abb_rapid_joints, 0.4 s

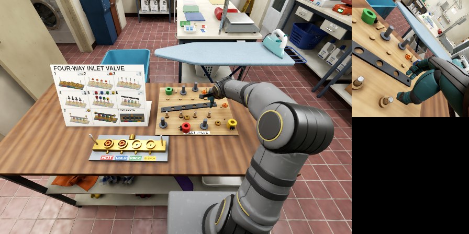R joints 29 23 32 101 -33 23 28, 575 -13 950, 3 0 -100, 100 -9 3, 41, tips 13 12 104, 20 66 105, 6 66 106. Torso joints 512. Base. Camera 17 159 1480, 65 1 -76, 1 -100 0
MoveAbsJ [29.1,22.7,31.6,101.3,-32.8,23.1,27.6], vmax, fine, tool0;
g_MoveTo 41.5;
Set_thumb [12.6,12.1,104.1];
Set_index [20.2,66.4,105.2];
Set_middle [5.9,65.9,105.6];
Set_torso [511.5];
Set_base [0.0,0.0,0.0];

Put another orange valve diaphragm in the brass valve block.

MoveAbsJ [21.4,37.1,15.6,84.0,-39.9,25.7,41.9], vmax, fine, tool0;
g_MoveTo 41.3;
Set_thumb [12.5,12.4,104.1];
Set_index [20.2,66.1,105.2];
Set_middle [5.9,65.7,105.5];
Set_base [0.0,0.2,0.0];
